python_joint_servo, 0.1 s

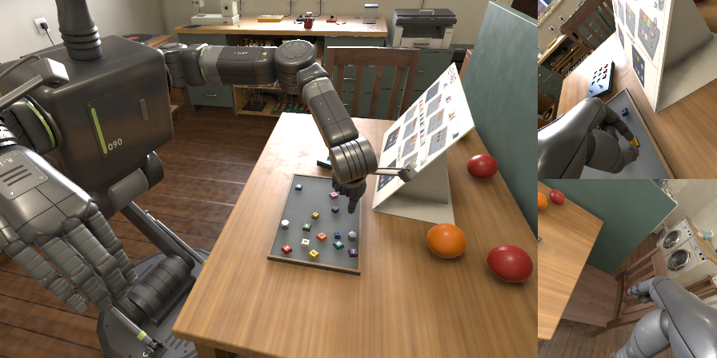R joints 104 73 -56 127 -96 98 -128, 410 -295 288, 0 0 -100, 100 0 0, 96, tips 15 -12 123, 21 106 124, 4 106 125, -13 107 122, -28 104 102. L joints 102 17 -111 66 84 -106 151, 576 203 46, 0 0 -100, 24 -97 0, 2, tips 15 -35 125, 16 -58 125, 7 -44 72, -10 -40 64, -21 -39 58. Torso joints 190. Camera 704 -387 560, -42 68 -60, 87 50 -4
right.servo_j([1.809, 1.268, -0.980, 2.224, -1.667, 1.708, -2.240])
right.gripper.move(0.096)
right.move_thumb(0.015, -0.012, 0.123)
right.move_index(0.021, 0.106, 0.124)
right.move_middle(0.004, 0.106, 0.125)
right.move_ring(-0.013, 0.107, 0.122)
right.move_little(-0.028, 0.104, 0.102)
left.servo_j([1.789, 0.292, -1.938, 1.157, 1.469, -1.848, 2.642])
left.gripper.move(0.002)
left.move_thumb(0.015, -0.035, 0.125)
left.move_index(0.016, -0.058, 0.125)
left.move_middle(0.007, -0.044, 0.072)
left.move_ring(-0.010, -0.040, 0.064)
left.move_little(-0.021, -0.039, 0.058)
torso.move(0.190)

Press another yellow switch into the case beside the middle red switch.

right.servo_j([1.810, 1.267, -0.980, 2.225, -1.668, 1.709, -2.238])
left.servo_j([1.857, 0.462, -1.981, 1.371, 1.440, -1.815, 2.611])
left.gripper.move(0.000)
left.move_thumb(0.015, -0.037, 0.124)
left.move_index(0.016, -0.057, 0.125)
left.move_little(-0.021, -0.039, 0.057)
